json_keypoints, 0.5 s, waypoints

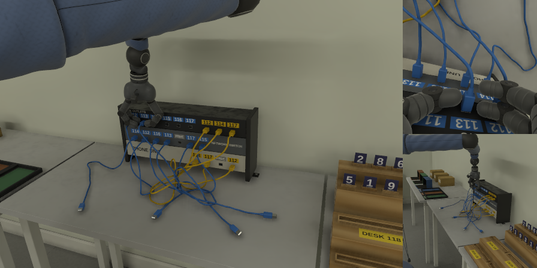R 820 -117 181, 12 13 -98, -15 98 11, 20, tips 0 -22 158, 15 21 160, -15 20 159. Base. Camera -197 -680 624, 87 29 -39, 30 -95 -4
{"arm": {"points": [805.2, -132.3, 299.5, 823.1, -136.5, 179.2, 817.1, -96.8, 183.7], "thumb": [0.0, -22.3, 158.4], "index": [15.2, 20.8, 159.7], "middle": [-15.2, 20.5, 159.3]}, "base": [0.0, 0.0, 0.000]}

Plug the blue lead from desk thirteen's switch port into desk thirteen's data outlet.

{"arm": {"points": [800.6, -131.5, 298.4, 818.1, -136.5, 178.1, 812.1, -96.1, 182.5], "thumb": [0.0, -23.0, 158.7], "index": [15.2, 20.8, 160.5], "middle": [-15.2, 21.7, 160.5]}, "base": [-0.2, 0.0, 0.000]}
